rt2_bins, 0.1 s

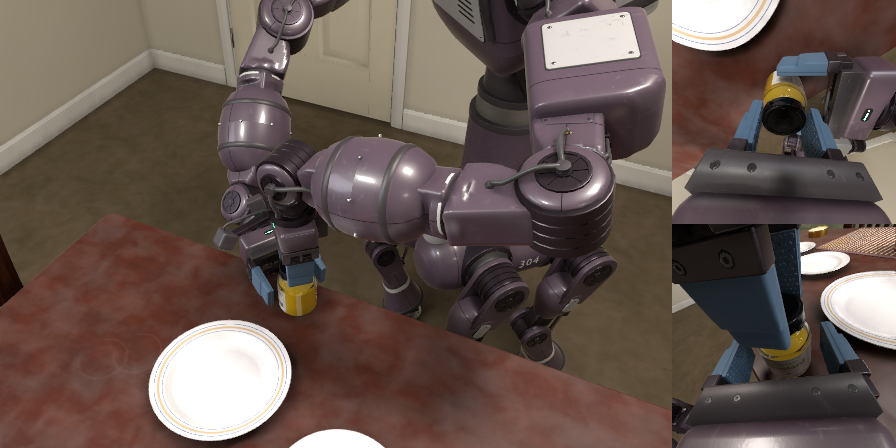R 595 305 44, -19 97 -17, 98 20 0, 81. L 593 315 92, 0 0 -100, -6 -100 0, 49. Camera 750 961 767, -24 -70 -67, -94 33 -1

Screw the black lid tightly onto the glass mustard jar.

0 132 115 132 122 126 128 34 129 129 134 128 128 128 148
